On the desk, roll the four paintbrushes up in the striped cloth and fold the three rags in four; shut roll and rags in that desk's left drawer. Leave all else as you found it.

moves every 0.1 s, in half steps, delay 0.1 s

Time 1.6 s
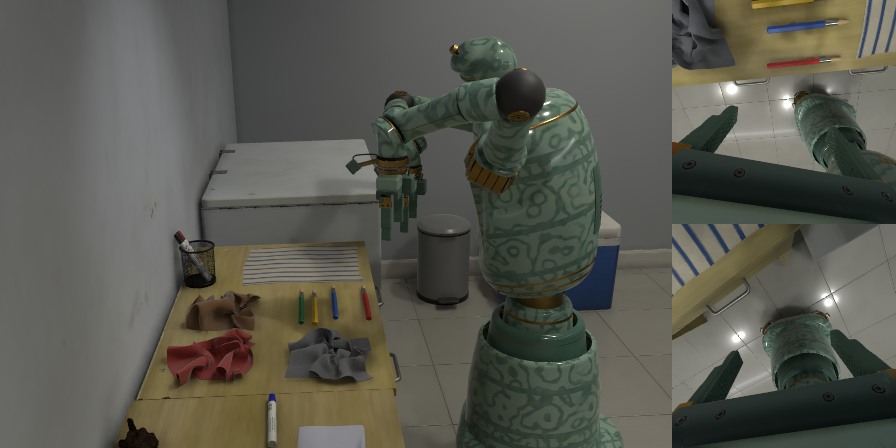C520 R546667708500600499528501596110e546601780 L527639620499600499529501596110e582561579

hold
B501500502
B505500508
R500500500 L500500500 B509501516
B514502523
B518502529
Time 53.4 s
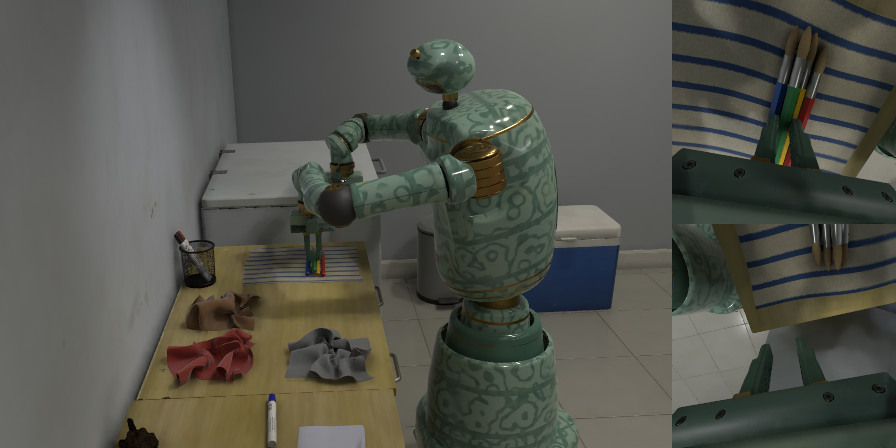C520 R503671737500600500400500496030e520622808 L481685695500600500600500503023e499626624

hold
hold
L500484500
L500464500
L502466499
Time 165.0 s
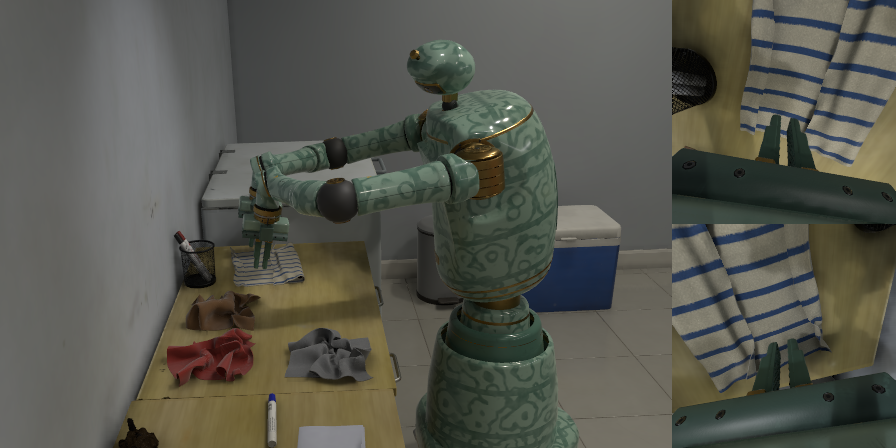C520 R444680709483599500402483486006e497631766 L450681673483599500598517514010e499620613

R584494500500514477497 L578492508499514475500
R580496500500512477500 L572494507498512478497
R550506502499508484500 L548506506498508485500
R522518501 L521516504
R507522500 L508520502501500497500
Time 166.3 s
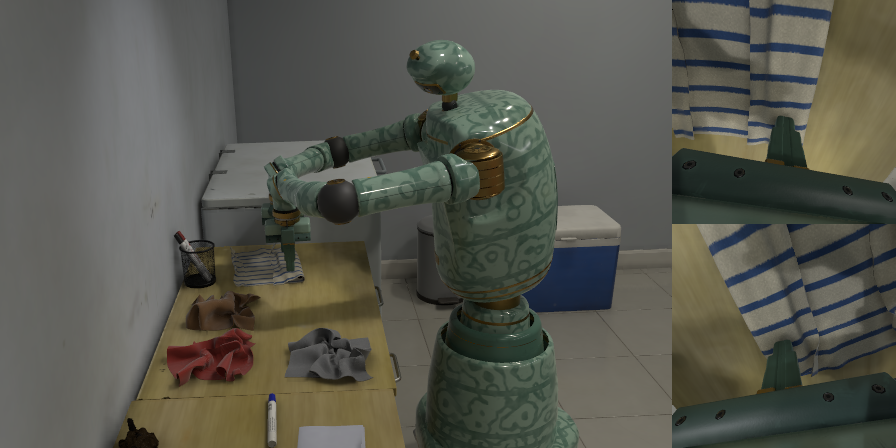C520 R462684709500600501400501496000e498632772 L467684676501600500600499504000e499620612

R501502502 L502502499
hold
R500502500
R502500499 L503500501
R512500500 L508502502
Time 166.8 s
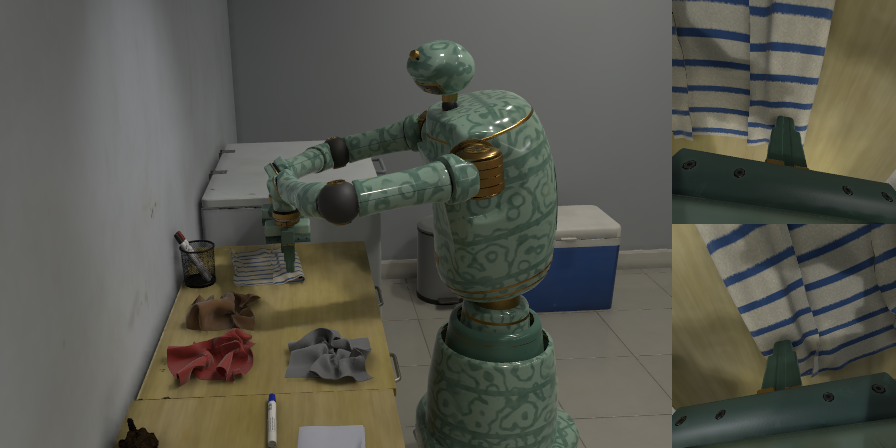C520 R462685709500600501400500496000e498632772 L467685676501600500600499504000e500620612

R521500504 L514502503
R524502504 L518500503
R524502504 L518500503
R524502504 L518502503
R524502504 L518502503
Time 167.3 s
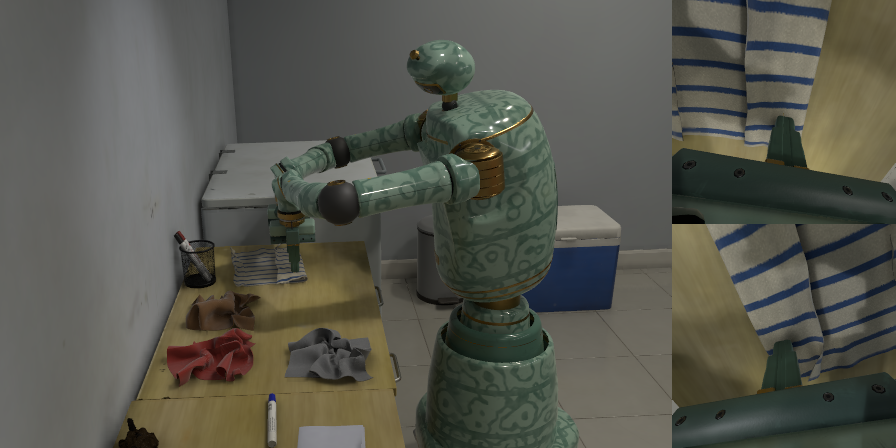C520 R467685710500600501400500496000e499632775 L470685676501600500600499504000e500620611

R524502504 L518500503
R524502504 L518500503
R525500506 L517502504
R525500506 L517502504
R524502504 L518500503
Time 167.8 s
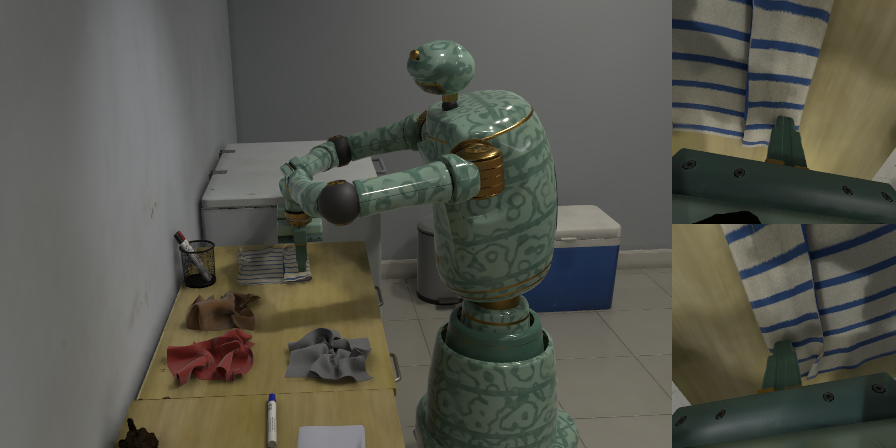C520 R473685711500600500400500496000e501632778 L474685677500600500600500504000e500620610

R524500504 L518500503
R524500504 L518500503
R524500504 L518500503
R524500504 L517500504
R521500504 L517500504
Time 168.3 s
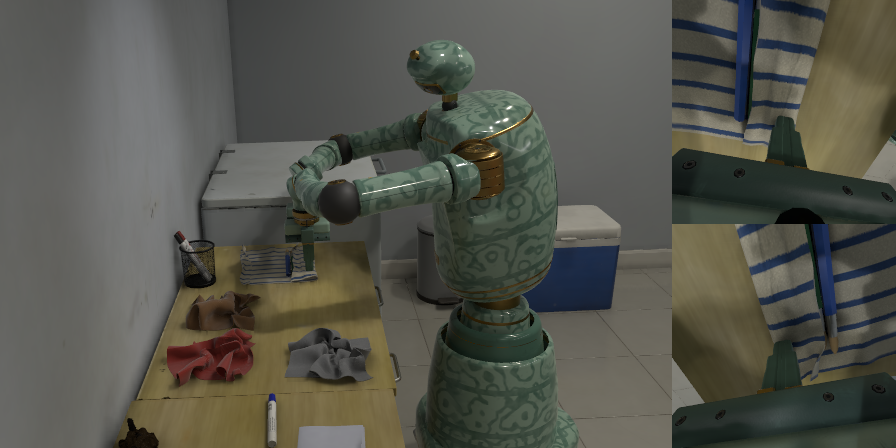C520 R479685713500600501400500496000e502632781 L479685678500600500600500504000e500619609

R514500503
hold
hold
hold
hold
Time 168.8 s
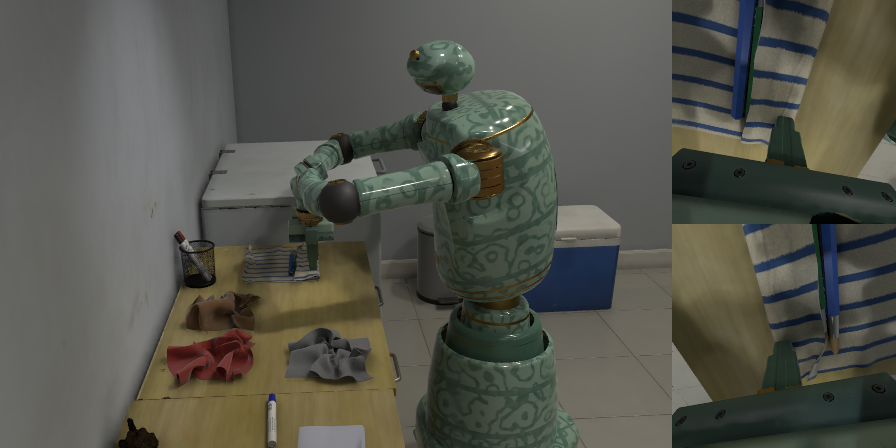C520 R482685713500600501400500496000e503632783 L481685679501600500600499504000e500619609

R497490499 L499490498
R494478501498500501500 L496480498
R487474501498502501500 L490476495498500501500
R479478501500502500508 L481480495498500501510
R463484501 L465486496500500500508
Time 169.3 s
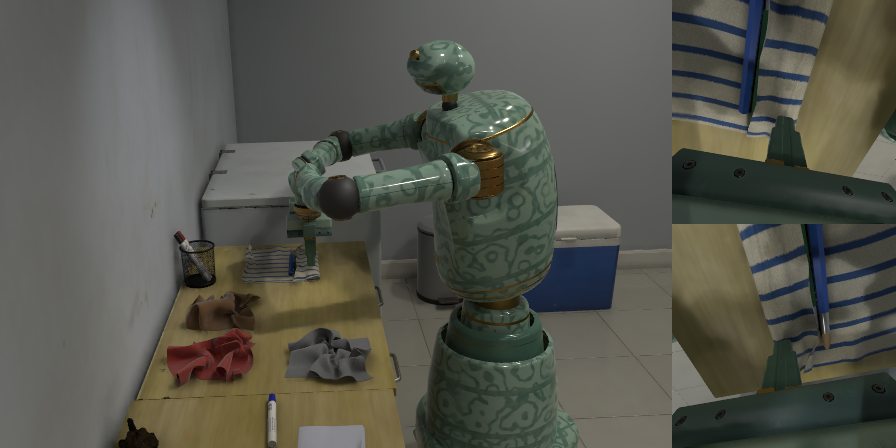C520 R480681713500600500400500497000e502629783 L479682678500600500600500504000e500617609

R450490503500500500512 L453492496500500500512
R441494503 L443496495
R432498504498500501506 L434498496501500502510
R429500504 L431500495
R431500503500500500506 L434500496501500502506
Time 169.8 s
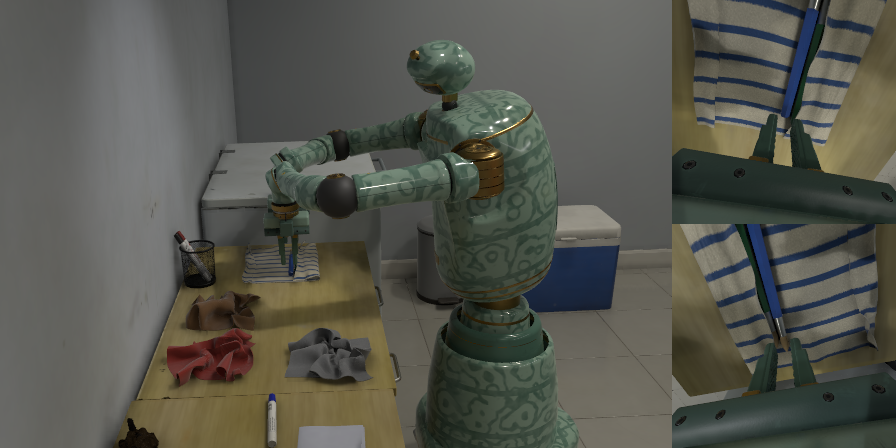C520 R464680714501600500400501497018e500628778 L464680676501600500600499504018e499617613

R429498504 L431498495
R435498505 L436498495
R460498504 L461500498
hold
L500498500
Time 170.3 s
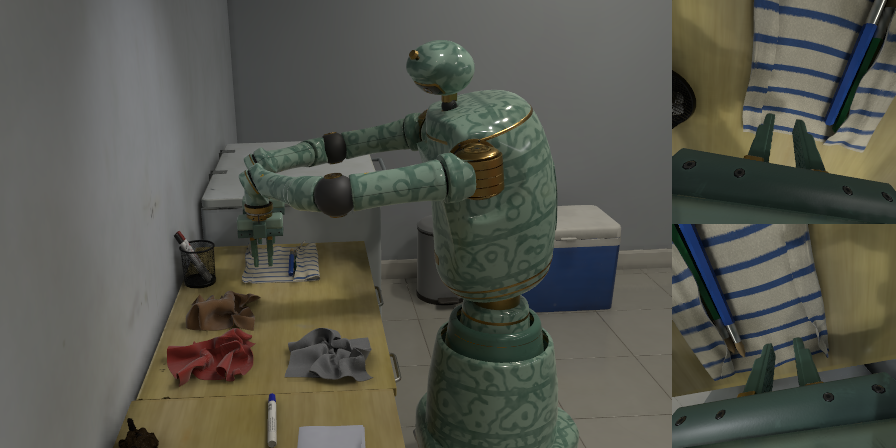C520 R449680715501600500400501497024e497628770 L450681675501600500600499504024e498619621

hold
R497502499 L497500499
R480508498499500503500 L481506500
R462512495500500504497 L464512499500500500497
R454516493500500504500 L457516498
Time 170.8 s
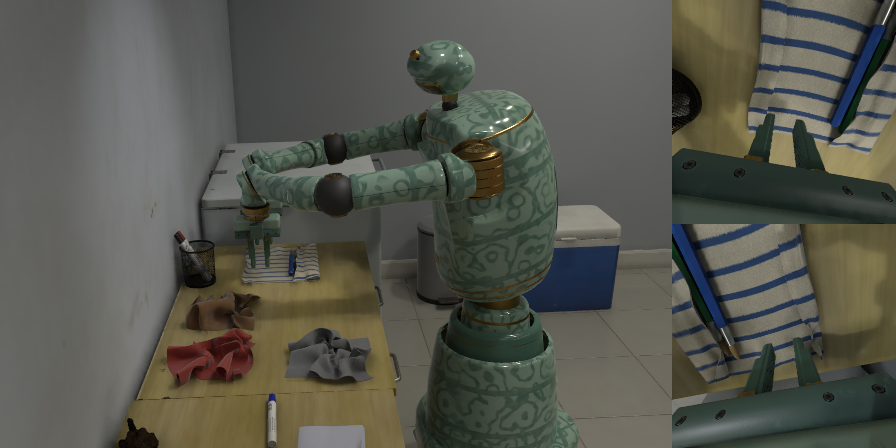C520 R446681714500600500400500497024e496628768 L447681675501600500600499504024e498619623

R456516494499500506500 L458516497
R475516497500500504500 L475516497499500503500
R492516498 L493516500
R500518500 L500516500
R502516499 L500514500
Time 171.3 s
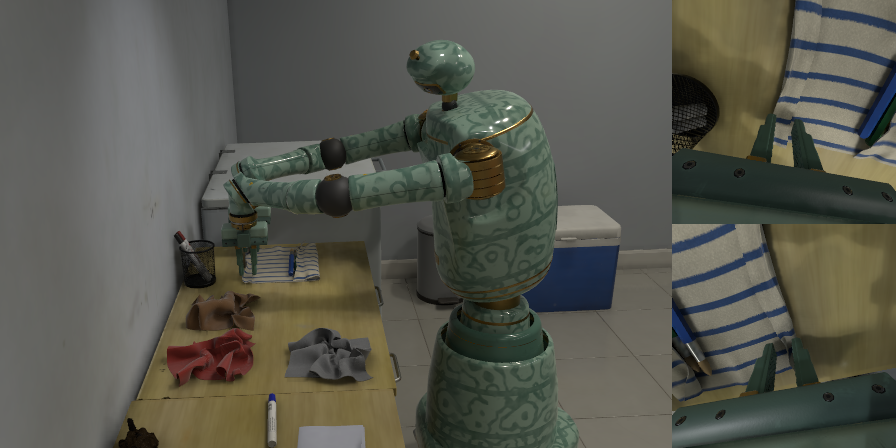C520 R439686713497600500400497497021e495630761 L440686674501600500600499504021e498622632

hold
R502502499
L503498501
hold
hold
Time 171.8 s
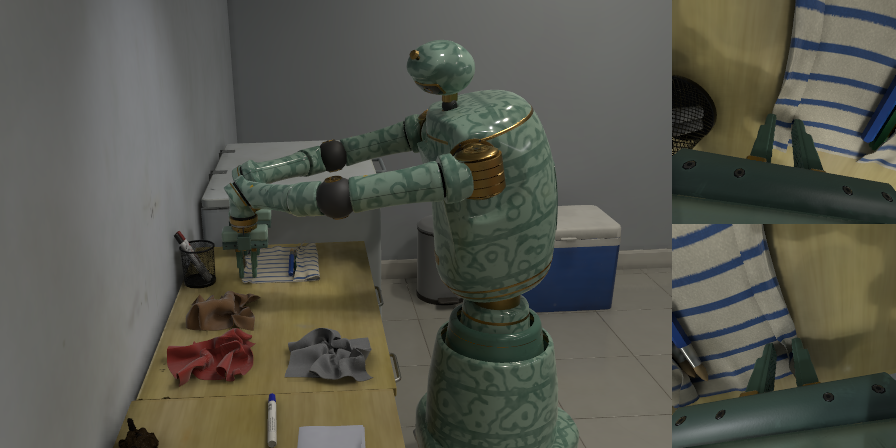C520 R439688713497600500400497497021e496631760 L440688674500600500600500504021e498623632

hold
L500500500
R500502500 L500504500
R500506500 L502506499
R502506499 L502506499
R503506501 L503506501
R501508502
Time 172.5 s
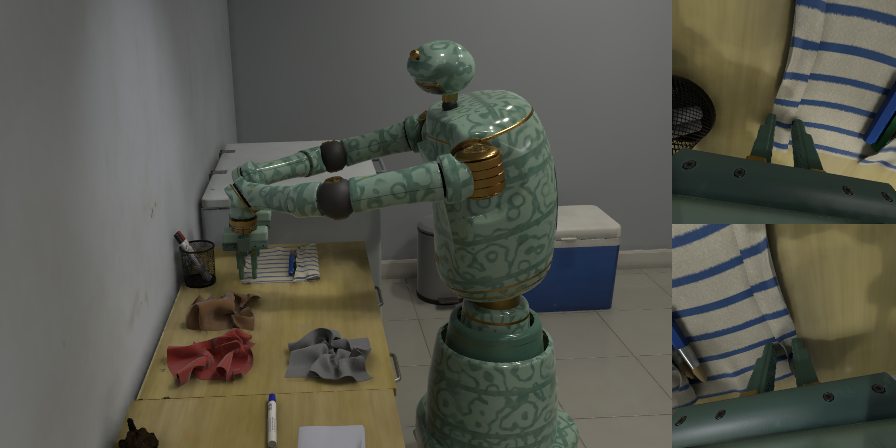C520 R439688713497600500400497497021e496632760 L440689674500600500600500504021e498624632

L500506500
R501506502500500500500
hold
R500508500500500500497 L502508499500500500497
L502506499
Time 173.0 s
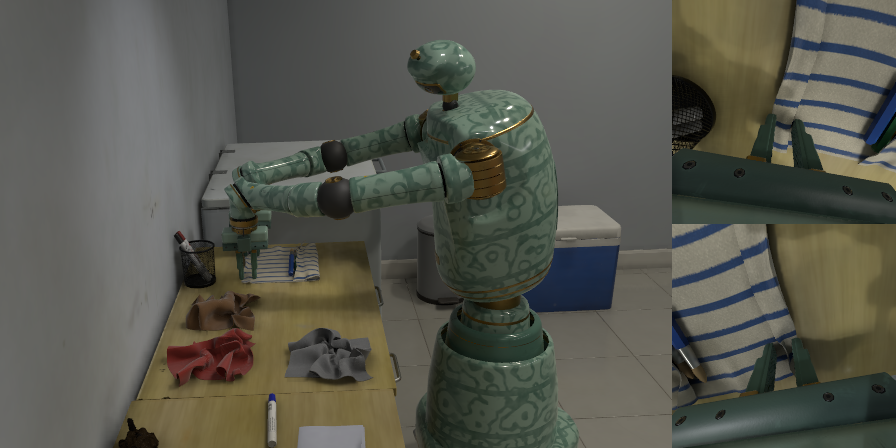C520 R439688713497600499400497497021e496632760 L440689674500600500600500504021e498624632

R501506502500500500497 L503506501499500498497
R501506502500500500491 L503506501501500497491
R501506502500500500497
L503506501500500500505
hold
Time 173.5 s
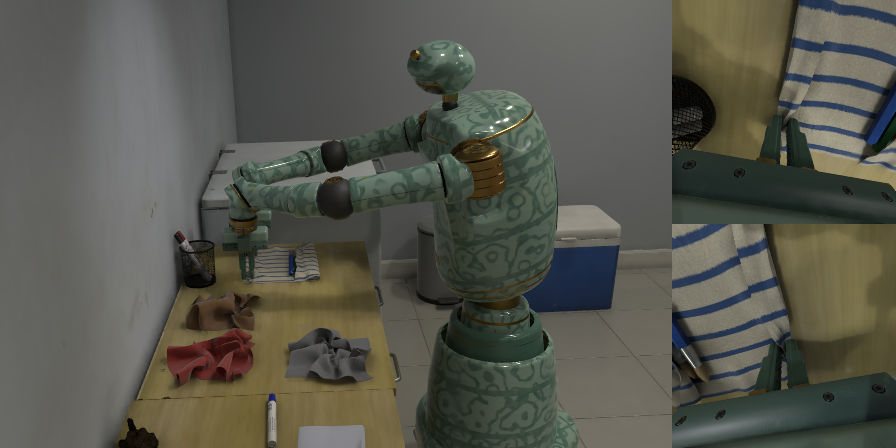C520 R439688713497600499400497496013e496632761 L440689674500600500600500504009e498624632

hold
hold
R500508500 L502506499
R500508500502500499497 L500506500501500497497
hold
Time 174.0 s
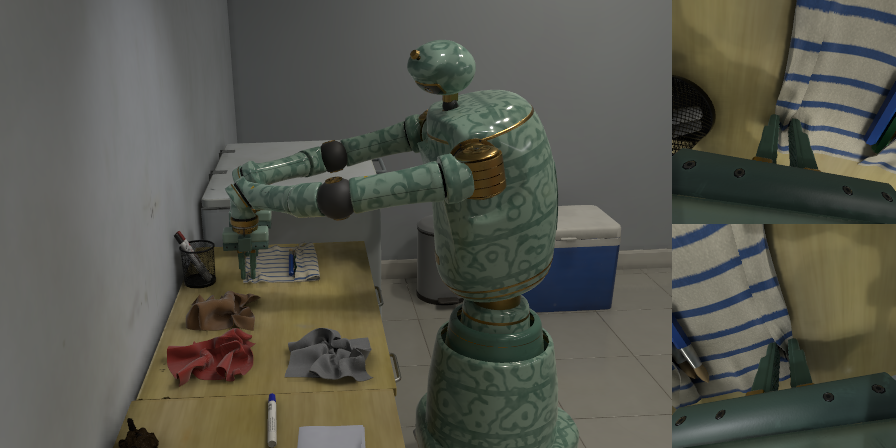C520 R439688713497600499400497496013e496632760 L440689674499600500600501504014e498624632

R501506502500500500497 L502508499500500500497
hold
L502506499
R501508502500500500497 L502506499499500498497
hold
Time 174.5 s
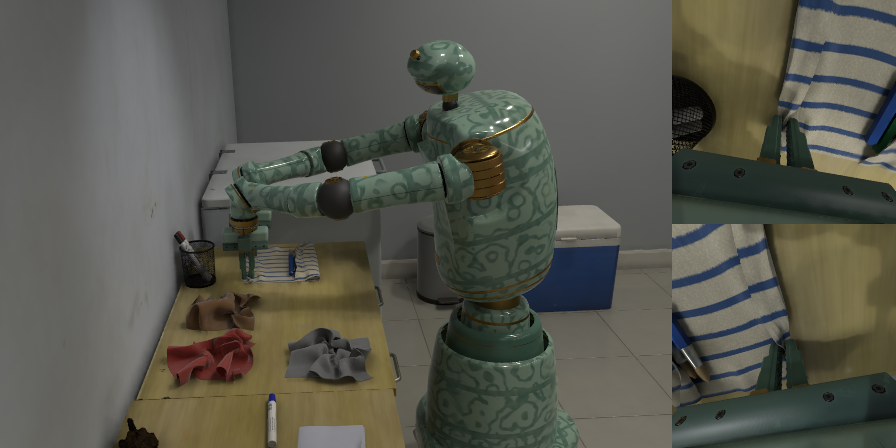C520 R439688713497600499400497496007e496632760 L440689674499600500600501504008e498624632

R501506502502500499504 L502506499501500497504
R501506502502500499497 L502508499501500497497
hold
R501508502 L502506499
hold
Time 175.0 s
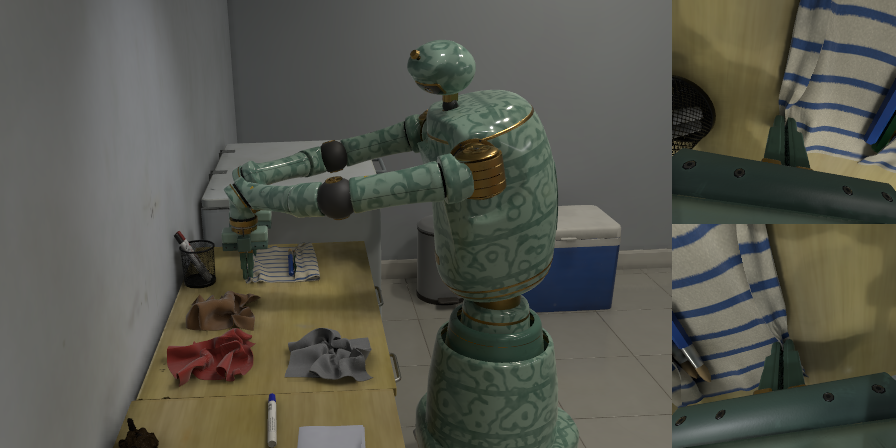C520 R439688713497600499400497496003e496632760 L440689674500600500600500504002e498624633

hold
R501508502500502500506 L502508499500500500506
hold
R501506502502500499500
hold
L502506499
hold
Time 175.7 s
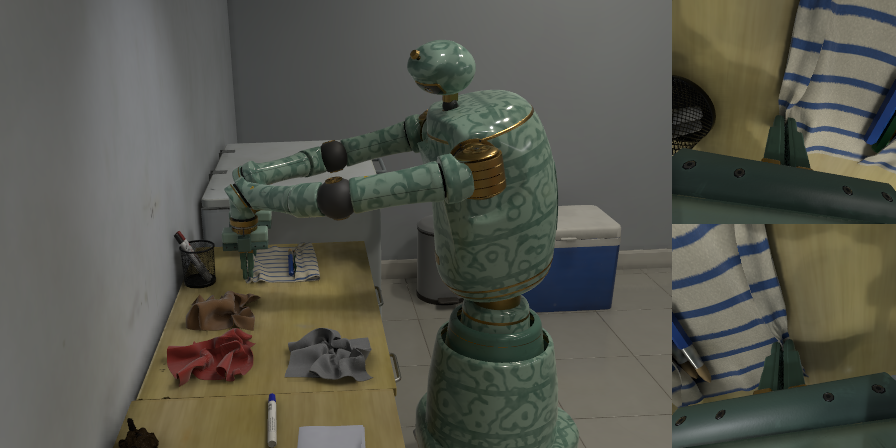C520 R439688713497600499400497497003e496632760 L440689674500600500600500504003e498624632

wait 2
R508490502501500497500 L507490500
R517472501 L510474501499502498500
R522460498501500497500 L513462499
R523456500501500494500 L516458499
R524458501 L522458501
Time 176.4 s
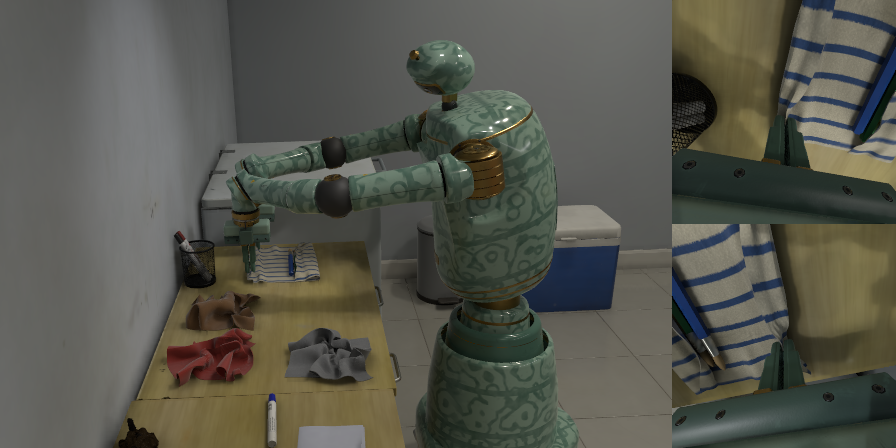C520 R442682713499600500400499497003e496630763 L442683675500600500600500503003e498622629

R526460500 L523460500
R529460501 L527460502
R531460500 L531460500
R532460502 L532460499
R535460500 L536460501
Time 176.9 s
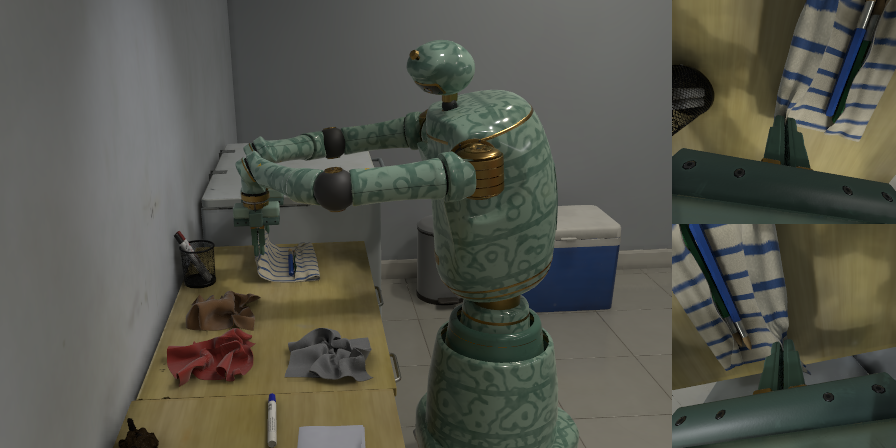C520 R449671713500600500400500497003e496624769 L449672675500600500600500503003e498616622

R538462500 L540462501
R545464500 L545464500
R548468501 L548468501
R543470502 L545472500499500498500
R538476500 L538478500
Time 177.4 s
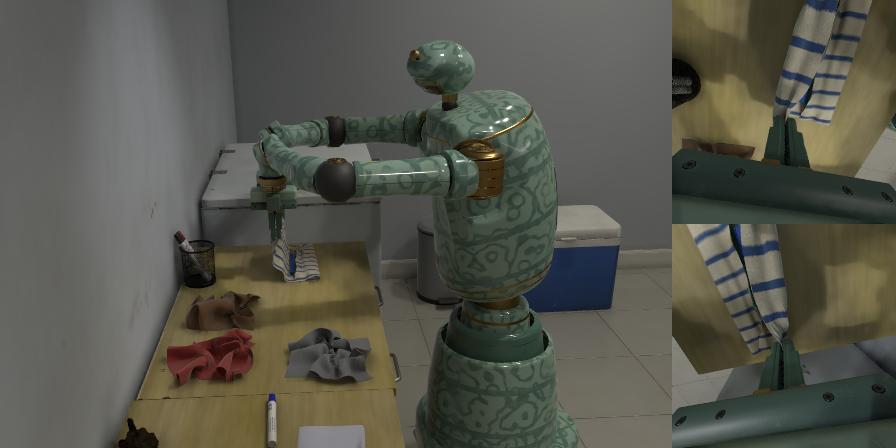C520 R461661714500600500400500497003e497617776 L460662675500600500600500503003e498609614

R531482500 L531482500
R523486500 L524486501
R519488500 L519488500
R514488501 L514488501
R512486500 L512486500
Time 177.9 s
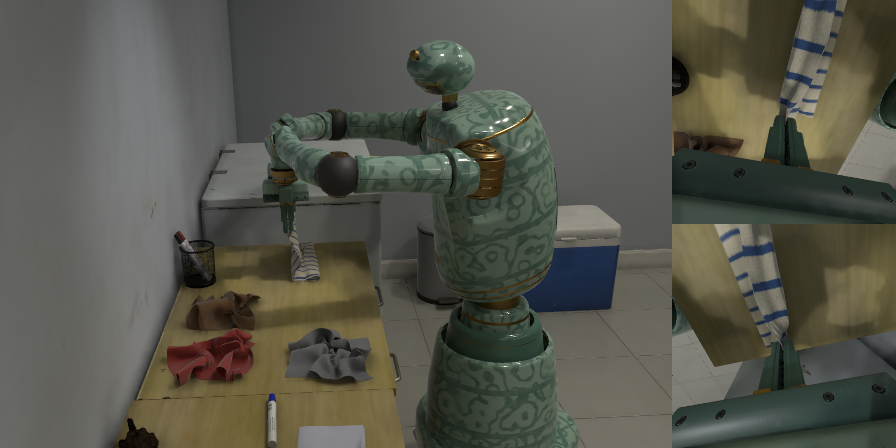C520 R468657714500600500400500497003e498613779 L467658675500600500600500503003e499605611

R512484500 L512484500
R509484499 L510484501
R504490500 L506490501
R503496501
hold
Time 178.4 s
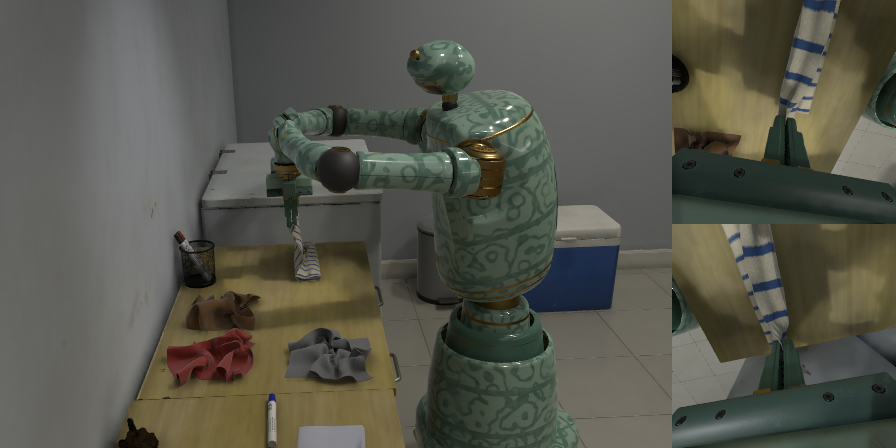C520 R470654714500600500400500496003e498610780 L469655676500600500600500503003e500602610

hold
R523502500499500503500 L526502500499500503500
R547506499500500507500 L549506500499500506500
R558508502500500507500 L558508499500502507500
R555510501500500507500 L556512499501500506500
R550516502500500507500 L551516499500500507500
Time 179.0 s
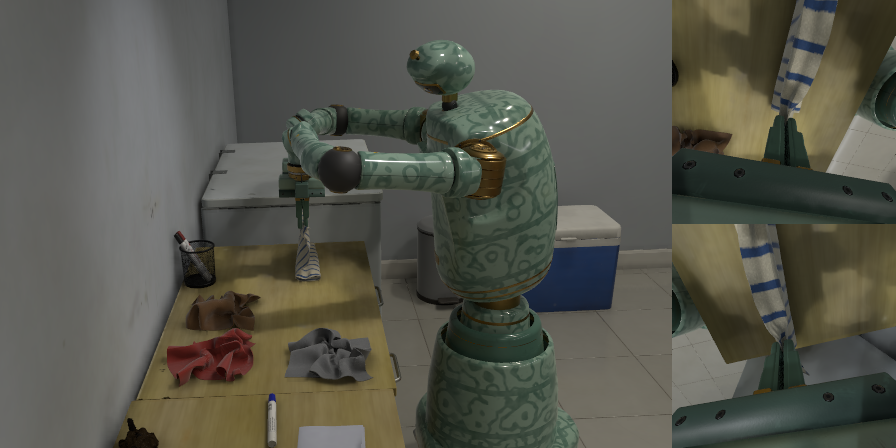C520 R478655714496600500400496497003e500610784 L477656676496600499600504503003e501601607

R548520501500500507500e507516512 L548520501500500507500
R545524500500500507500 L545524500500500507500
R542528500500500507500 L542528500498500508500
R538532500501500509500 L538532500498500508500
R536534501501500509500 L535534500501500509500
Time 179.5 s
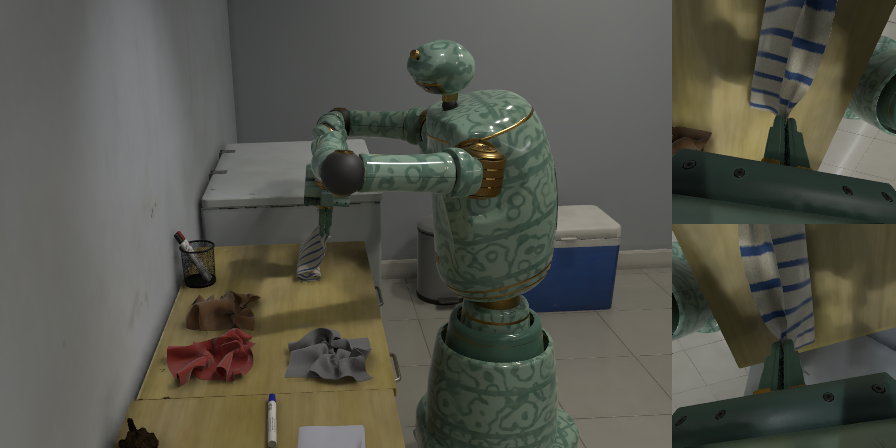C520 R490661715488599500401488497003e502613787 L490662676489599499599511503003e501602604

R532536502500498507500 L532536499501500509500
R529538501500498507500 L528538499500500507500
R524538501499500510500 L524538501498500508500
R522538501500500507500 L522538501500500507500
R516536499500500507500 L516536499500500507500
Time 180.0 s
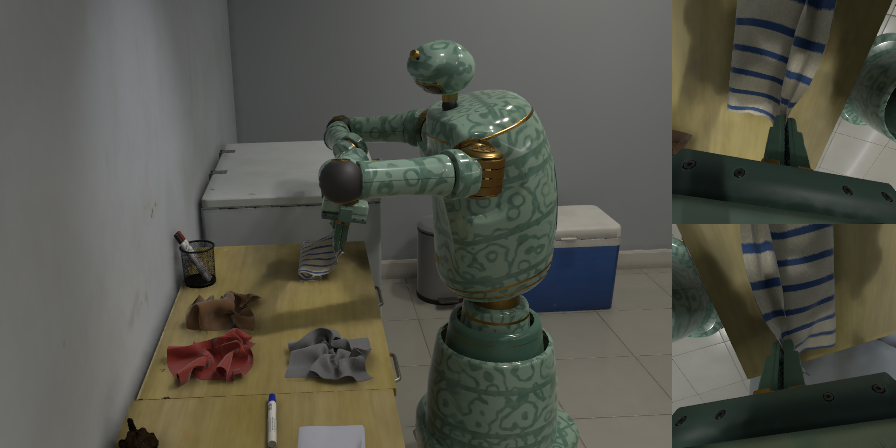C520 R498672715480598500402480496003e503620788 L498673676481598499598519503003e501607606

R512534500500500507500 L511534498500500507500
R507532500 L509530499
R506526501499500503500 L507526500
R503522501 L503522501499500503500
R501520502501500502500 L500520500
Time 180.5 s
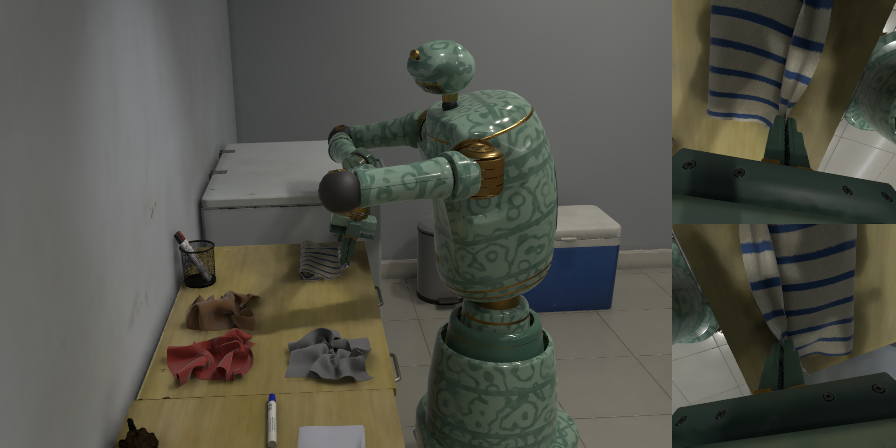C520 R501681715476597499403476496003e504627788 L501682676476597499597524503003e500613607

R500520500501500502500e506524499 L500520500
R500518500 L500518500501500502500
R500510500 L500510500
hold
hold
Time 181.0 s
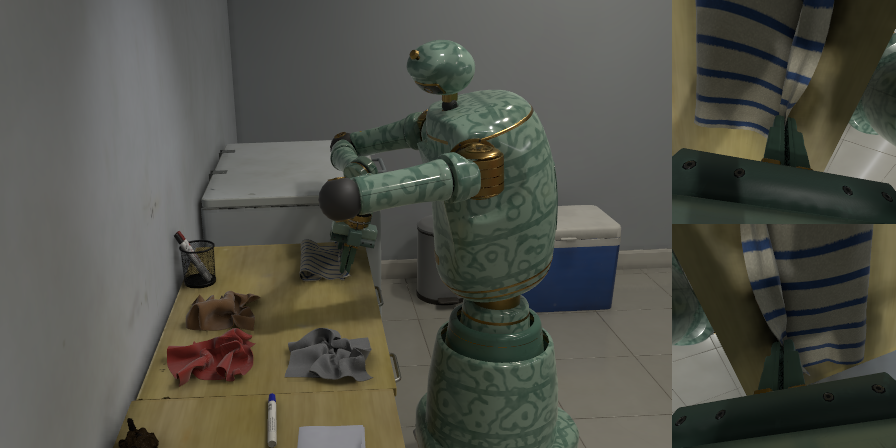C520 R501686715475597500403475496003e506632788 L500687676474597499597526503003e500617608

hold
hold
hold
L500498500
hold
hold
R500498500500500500513 L500498500500500500514
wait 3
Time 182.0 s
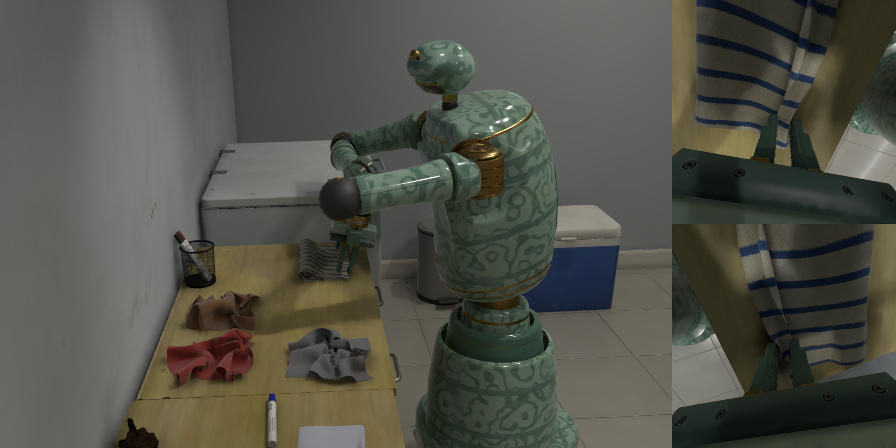C520 R501686715475597499403475496016e506632788 L500686676474597499597526503017e500617607

hold
hold
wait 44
R503500501
R503500501500500496500 L502500499500500496500
R503500501501500490500 L504500500500500488500
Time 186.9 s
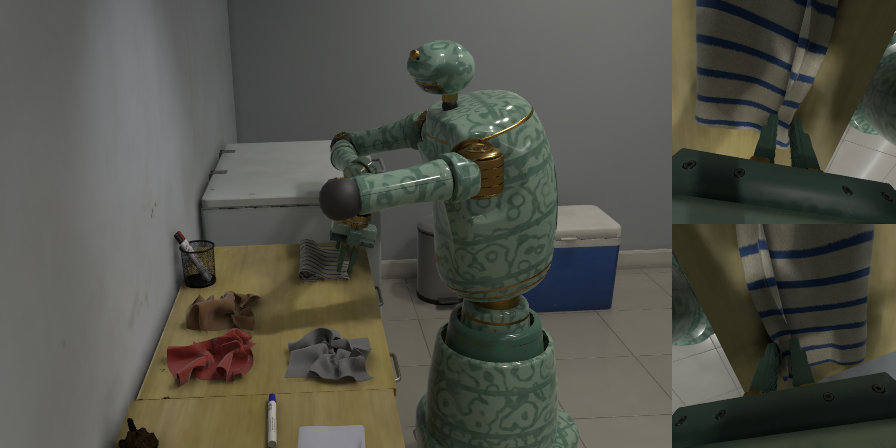C520 R501686715475597499403475496016e506632788 L500686676474597499597526503017e500617607

R504500500501500486500 L507500500501500483500
R509502499500500481500 L507500500501500483500
R512502500500500481500 L510502501500500481500
R512500500499500484500 L512502500501500483500
R514500501500500488500 L514500501502500487500
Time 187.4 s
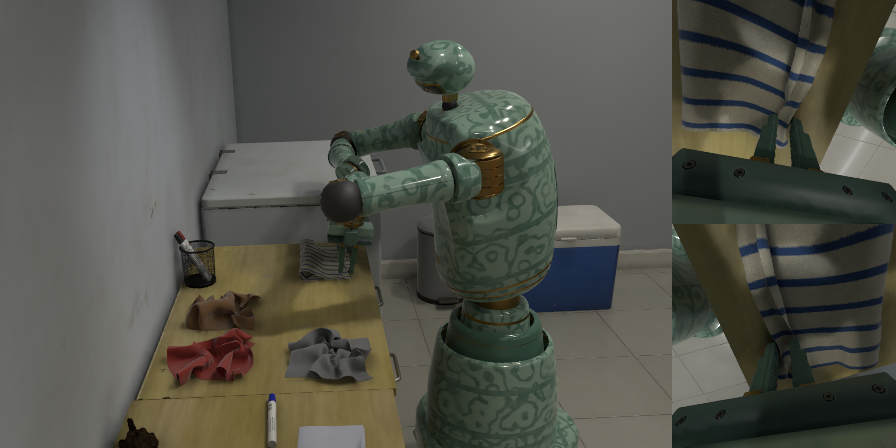C520 R502687715489599500401489496016e506631788 L502687676489599499599511503017e501618606

R519500500501500490500 L519500500499500491500
R520500502500500493500 L520500502499500494500
R519500500500500496500 L519500500500500496500
R519500500501500494500 L521500499501500494500
R519498500500500493500 L518500498500500493500
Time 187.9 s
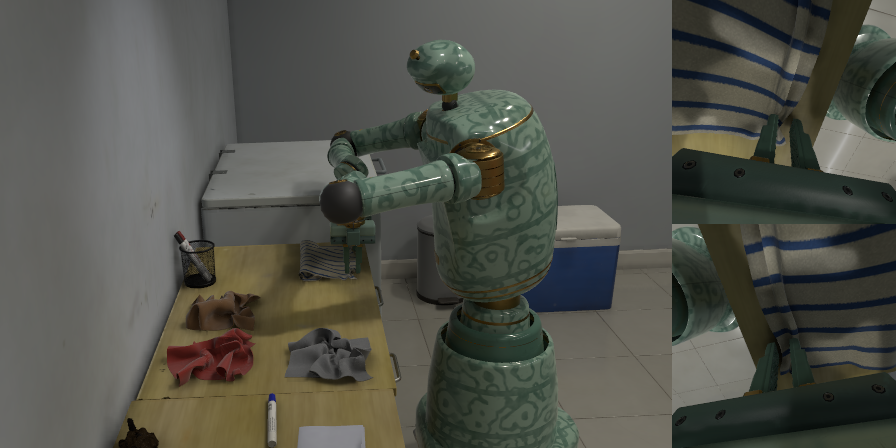C520 R507687716497600500400497496016e506631788 L506687677497600499600503503017e501618606

R512498500 L510498501
hold
hold
hold
R498482504 L498482501500500500507
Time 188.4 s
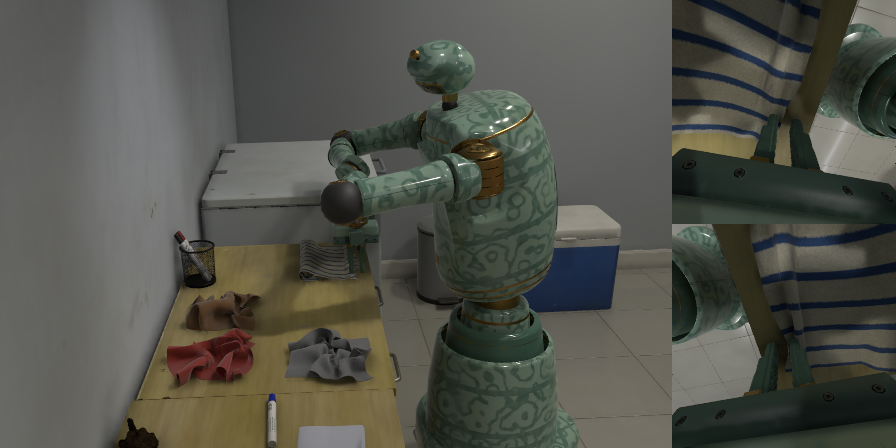C520 R509687716500600500400500496016e506631788 L509687677500600499600500503017e501618606

R496466509 L496466505500500500514
R495462515 L491462508
R495466519 L483468511500500500507
R494472525 L472474515
R496476531 L463482520500500500507
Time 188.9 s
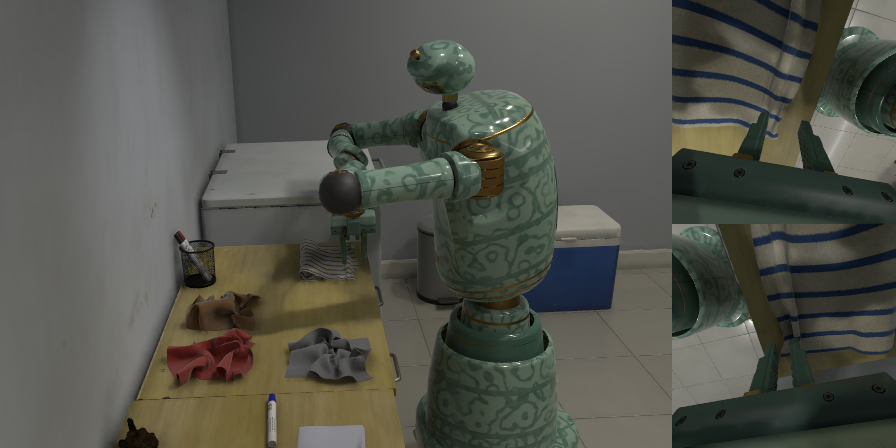C520 R508679719500600500400500496016e506625791 L506680678500600500600500503038e500613607

R499482536 L455488523e494502518
R498484539 L449490524501500502507e495506519
R496486540 L449494524e496504524
R497484542 L447492525501500502507e495502526
R499486540 L449492524e495504529
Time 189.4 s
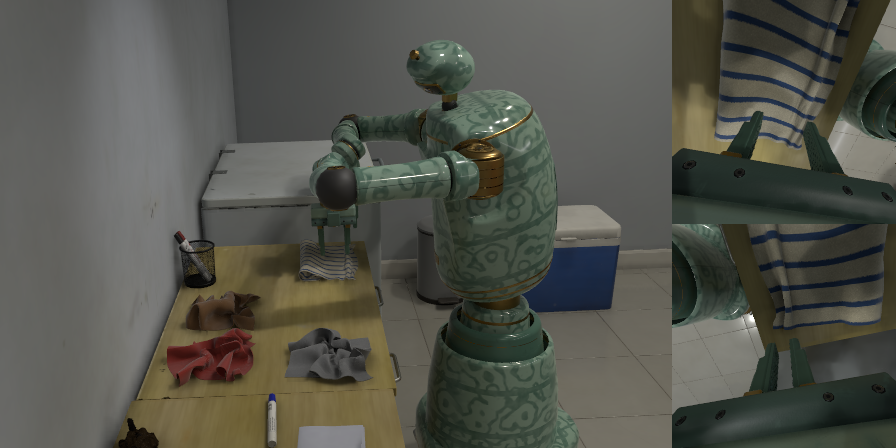C520 R507674728500600500400500496016e512621801 L494677684501600500600499503052e499612612

R499486540 L449494524500500500508
R496486540 L447494525
R498486539 L451492523
R500492523 L472494515
L491498505
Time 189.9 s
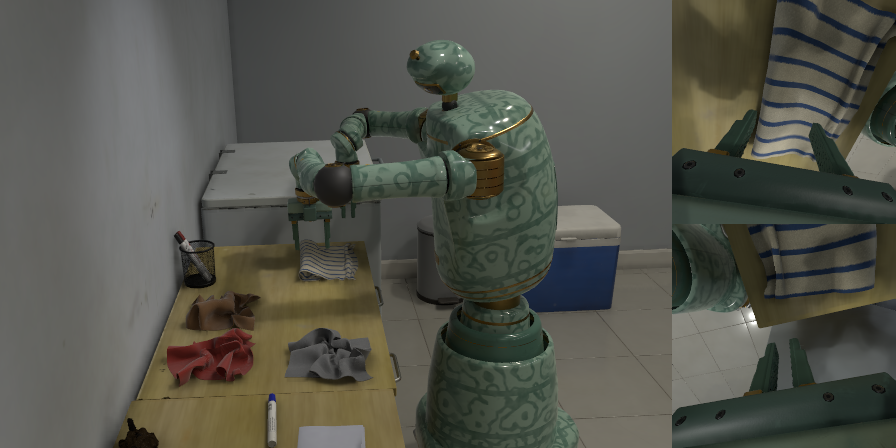C520 R506671739500600500400500496016e522618810 L479675691501600499600499503067e498613621

hold
hold
hold
L502504499
L501508497
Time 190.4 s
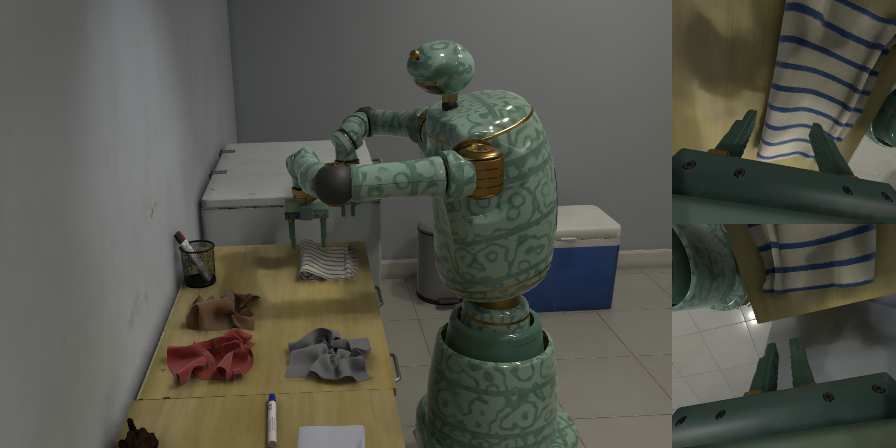C520 R506670740500600500400500496016e523617811 L478675691501600499600499503067e497613622

L502510499
L502510499
L502510499
L501512497
L499512498
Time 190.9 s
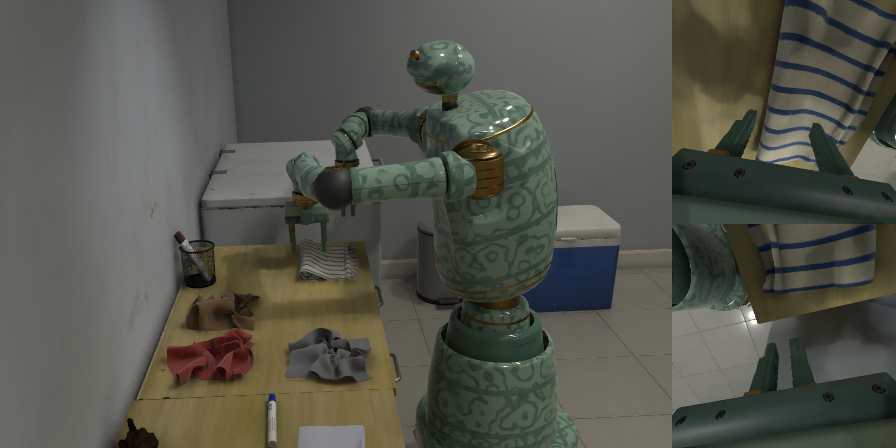C520 R506670740500600500400500496016e523617811 L478678691501600500600499503067e498615622

L500510500
L502510499
L502510499
L502510499
L502510499
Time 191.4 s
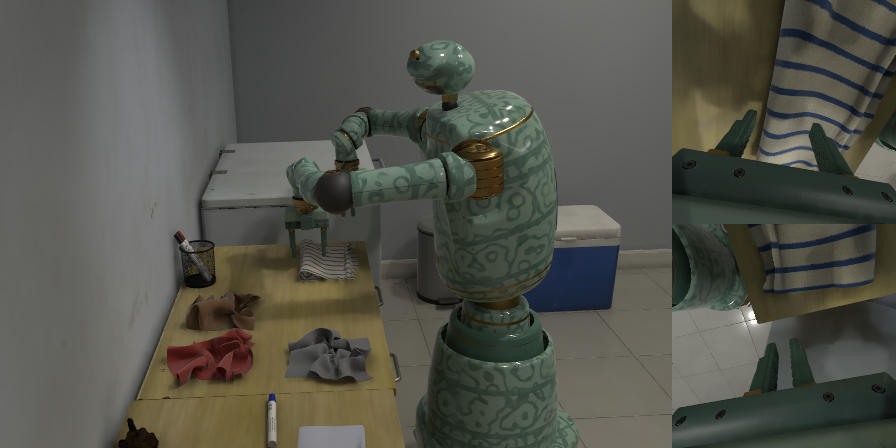C520 R506670740500600500400500496016e523617811 L478681691501600499600499503067e498617621

L502510499
L501510497
L499510498
L500510500
L502510499
